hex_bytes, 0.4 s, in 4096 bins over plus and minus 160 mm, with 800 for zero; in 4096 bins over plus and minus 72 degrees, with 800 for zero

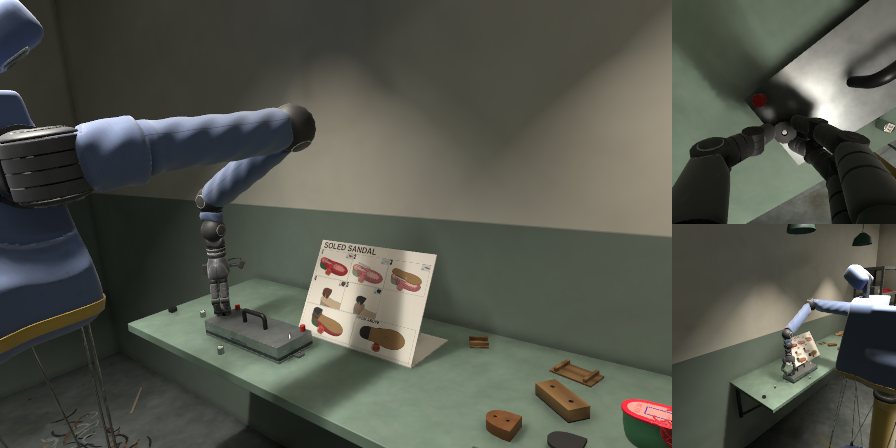R -412 548 1469, 0 100 0, 14 0 -99, 17, tips 0 -22 175, 15 17 177, -15 16 177. Base. Camera 620, -2 20 98, 100 8 0

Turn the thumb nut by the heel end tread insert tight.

7FD7F97E5800800800E1E80069F89280090C86D800902867800800800
